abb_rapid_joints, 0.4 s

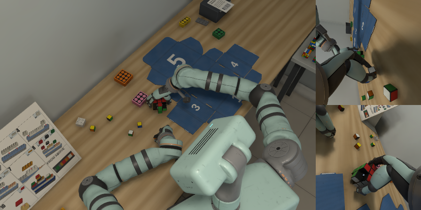R joints 68 47 -55 82 101 -62 -9, 597 -114 33, 5 -1 -100, 41 91 1, 64, tips 11 2 104, 21 79 105, 6 79 106. L joints 66 23 -71 112 44 -107 64, 469 -34 25, 44 35 -83, -61 79 0, 8, tips 13 -24 104, 13 -51 105, 5 -38 53. Torso joints 184. Base. Camera -49 246 1185, 47 -26 -84, -49 -87 -1
T_ROB_R: MoveAbsJ [67.6,47.1,-54.5,82.4,100.7,-62.5,-9.4], vmax, fine, tool0;
T_ROB_R: g_MoveTo 64.1;
T_ROB_R: Set_thumb [11.0,2.3,103.8];
T_ROB_R: Set_index [20.6,79.0,105.5];
T_ROB_R: Set_middle [6.3,79.1,105.8];
T_ROB_L: MoveAbsJ [65.9,23.2,-70.7,111.9,44.5,-107.0,63.7], vmax, fine, tool0;
T_ROB_L: g_MoveTo 7.8;
T_ROB_L: Set_thumb [12.8,-23.8,104.2];
T_ROB_L: Set_index [13.0,-50.6,105.5];
T_ROB_L: Set_middle [5.3,-37.8,52.8];
Set_torso [184.0];
Set_base [0.0,0.0,0.0];

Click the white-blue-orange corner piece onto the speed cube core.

T_ROB_R: MoveAbsJ [63.7,49.7,-57.0,98.3,65.9,-56.5,4.5], vmax, fine, tool0;
T_ROB_R: g_MoveTo 66.3;
T_ROB_R: Set_thumb [13.0,0.2,105.1];
T_ROB_R: Set_index [19.6,79.0,105.4];
T_ROB_R: Set_middle [5.6,78.0,105.7];
T_ROB_L: MoveAbsJ [65.1,22.2,-72.4,111.0,42.3,-106.6,63.8], vmax, fine, tool0;
T_ROB_L: g_MoveTo 12.3;
T_ROB_L: Set_thumb [12.7,-21.1,104.1];
T_ROB_L: Set_index [12.9,-53.1,105.6];
T_ROB_L: Set_middle [5.3,-37.8,52.7];
Set_base [0.0,-0.1,0.0];
